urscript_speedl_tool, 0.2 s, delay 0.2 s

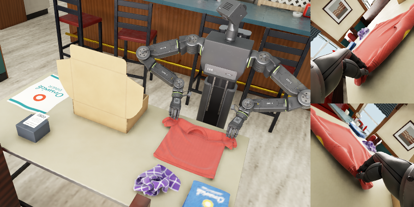R 216 989 1272, -3 96 -26, -11 -26 -96, 0, tips 14 31 105, 19 43 106, 3 43 106, -10 39 103, -24 40 92. L 505 988 1145, -17 96 -20, 63 26 73, 0, tips 14 -31 105, 18 -43 106, 3 -41 105, -10 -39 103, -23 -40 92. Base. Camera 1031, 5 58 82, 100 -9 0

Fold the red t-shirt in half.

speedl(in_tool([0.001, -0.005, 0.001, 0.00, 0.00, 0.00]), a=5) # right
rq_move(255) # right
set_thumb([0.000, 0.000, 0.000]) # right
set_index([0.000, 0.000, 0.000]) # right
set_middle([0.000, 0.000, 0.000]) # right
set_ring([0.000, 0.000, 0.000]) # right
set_little([0.000, 0.000, 0.000]) # right
speedl(in_tool([0.000, 0.002, 0.001, -0.03, 0.01, -0.04]), a=5) # left
rq_move(255) # left
set_thumb([0.000, 0.000, 0.000]) # left
set_index([0.000, 0.000, 0.000]) # left
set_middle([0.000, 0.000, 0.000]) # left
set_ring([0.002, 0.015, -0.007]) # left
set_little([0.000, 0.000, 0.000]) # left
set_base([0.000, 0.000, 0.00])
